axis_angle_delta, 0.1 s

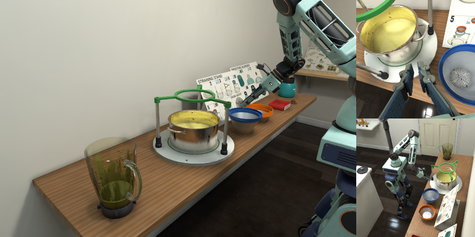R 490 -107 195, 59 30 -75, 45 -89 -1, 13. Base. Camera -20 932 564, 62 -69 -37, -74 -67 0

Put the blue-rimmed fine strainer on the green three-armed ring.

position: 1.7 -2.8 -1.8; rotation: -0.02 -0.02 -1.00 11.3
